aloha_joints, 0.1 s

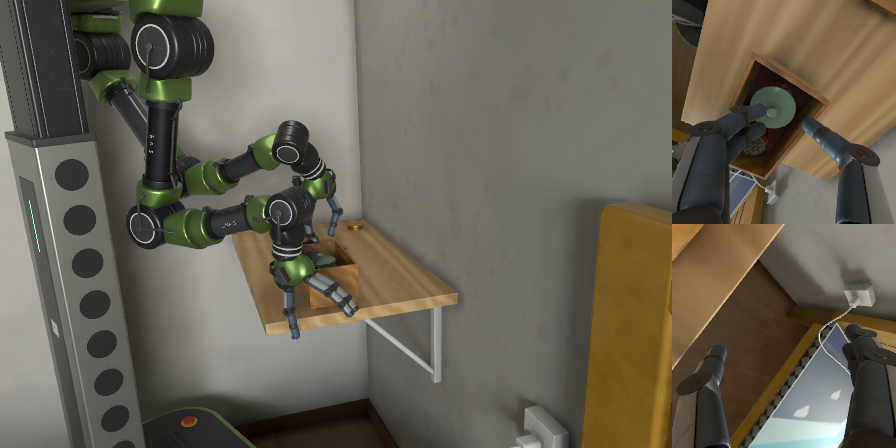R joints 65 -22 127 0 -115 0, 202 -485 21, 22 -45 -86, 36 -79 50, 126, tips 0 -75 146, 12 74 147, -12 74 147. L joints -67 30 82 -37 -94 -121, 366 -291 126, 0 0 -100, 100 2 0, 39, tips 0 29 146, 12 -27 147, -12 -27 147. Torso joints 576. Base. Camera -424 -1310 515, 61 74 -27, 76 -64 -5
[-1.174, 0.532, 1.431, -0.643, -1.640, -2.104, 0.31, 0.000, 0.029, 0.146, 0.012, -0.027, 0.147, -0.012, -0.027, 0.147, 1.142, -0.376, 2.218, 0.005, -2.011, -0.004, 1.00, 0.000, -0.075, 0.146, 0.012, 0.074, 0.147, -0.012, 0.074, 0.147, 0.576, 0.000, 0.000, 0.000]

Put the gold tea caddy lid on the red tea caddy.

[-1.069, 0.499, 1.477, -0.617, -1.612, -2.167, 0.48, 0.000, 0.040, 0.145, 0.012, -0.039, 0.147, -0.012, -0.039, 0.147, 1.142, -0.376, 2.219, 0.005, -2.011, -0.003, 1.00, 0.000, -0.075, 0.146, 0.012, 0.074, 0.147, -0.012, 0.074, 0.147, 0.576, 0.000, 0.000, 0.000]
